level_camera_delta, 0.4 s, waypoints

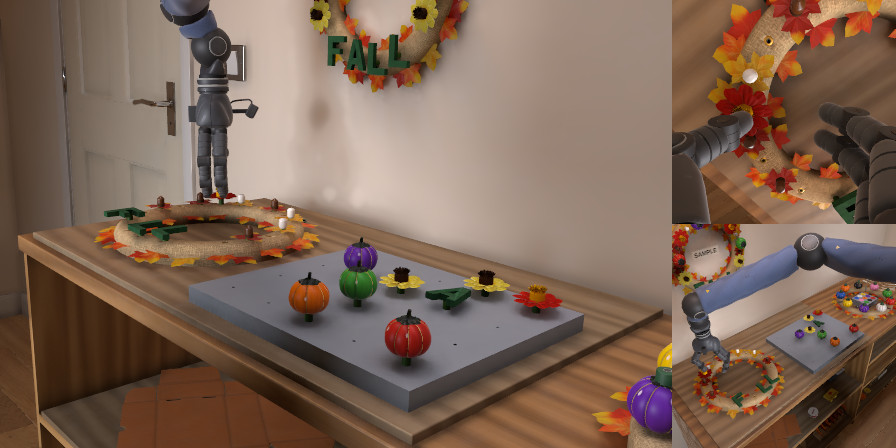R -228 272 1417, 4 100 -4, 4 -4 -100, 64, tips 0 -43 176, 15 44 178, -15 43 178. Camera 372, 1 24 97, 100 -3 0

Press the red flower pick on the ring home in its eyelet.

R500485500498500500506t500495502i500500500m500501500
